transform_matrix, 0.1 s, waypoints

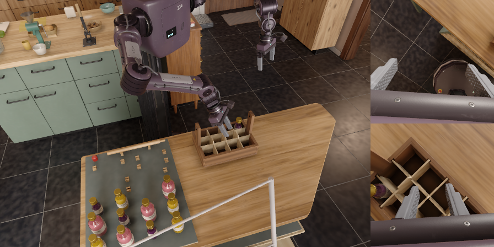R 528 -115 163, 48 12 -87, 26 -97 1, 42. L 474 313 283, 17 -1 -99, -3 -100 0, 110. Base. Camera 947 -859 1070, -48 52 -71, 77 64 -5
right matrix: 0.840 0.257 0.478 0.528 0.228 -0.966 0.120 -0.115 0.493 0.008 -0.870 0.163; gripper: 0.042
left matrix: 0.985 -0.034 0.170 0.474 -0.034 -0.999 -0.005 0.313 0.170 -0.001 -0.985 0.283; gripper: 0.110
base: 0.000 0.000 0.000

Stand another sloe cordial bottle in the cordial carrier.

right matrix: 0.863 0.109 0.493 0.536 0.101 -0.994 0.042 -0.198 0.495 0.014 -0.869 0.164
left matrix: 0.985 -0.024 0.169 0.474 -0.022 -1.000 -0.014 0.314 0.169 0.010 -0.986 0.282
